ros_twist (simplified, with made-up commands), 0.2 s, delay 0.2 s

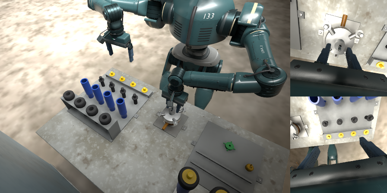R 337 -272 1027, -1 -1 -100, 0 -100 1, 110. L 389 41 847, 1 0 -100, -10 -99 0, 43. Base. Camera 868 186 1537, -54 -34 -77, -48 88 -5

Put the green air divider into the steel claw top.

right_twist: {linear: {x: 0.000, y: 0.000, z: 0.000}, angular: {x: 0.00, y: 0.00, z: 0.00}}
right_gripper: {position: 0.110}
left_twist: {linear: {x: 0.007, y: 0.191, z: -0.025}, angular: {x: -0.01, y: -0.01, z: 0.45}}
left_gripper: {position: 0.046}
cmd_vel: {linear: {x: 0.000, y: 0.000}, angular: {z: 0.00}}
